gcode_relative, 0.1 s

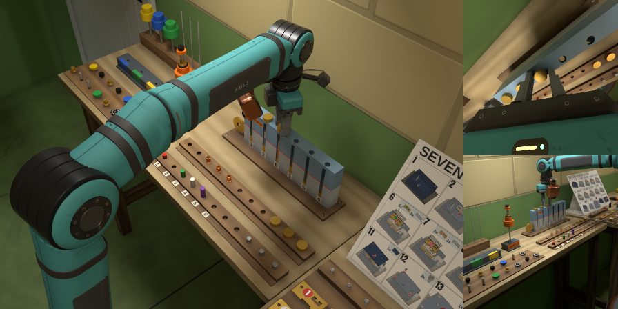R 697 -38 136, 0 0 -100, -63 -77 0, 31. Camera -64 -468 885, 57 44 -70, 60 -80 -1

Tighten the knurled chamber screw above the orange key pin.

G91 G1 X0.6 Y0.3 Z0.1 A0.0 B0.0 C-7.6 S30.7
